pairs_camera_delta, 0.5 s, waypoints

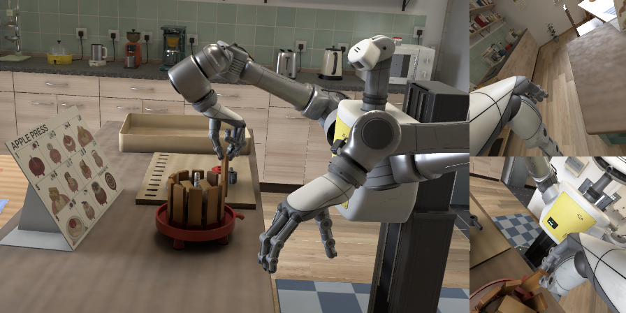R -23 -6 1325, -4 95 31, 94 -7 33, 5, tips 16 38 134, 26 60 136, 7 60 135, -11 46 60. L 107 164 863, -6 95 31, 92 -7 38, 104, tips 9 10 133, 25 -112 135, 6 -113 135, -11 -113 131. Camera 625, 6 -95 -31

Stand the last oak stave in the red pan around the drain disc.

R: position x=-8 y=+32 z=+8 rotation rx=-0.3 ry=-1.1 rz=+0.1 grip=-5 thumb thumb_x=+3 thumb_y=+22 thumb_z=-9 index index_x=-3 index_y=-11 index_z=-4 middle middle_x=-1 middle_y=-12 middle_z=-6 ring ring_x=+0 ring_y=-1 ring_z=+1 | L: position x=+0 y=+0 z=+0 rotation rx=-0.1 ry=+0.0 rz=+0.0
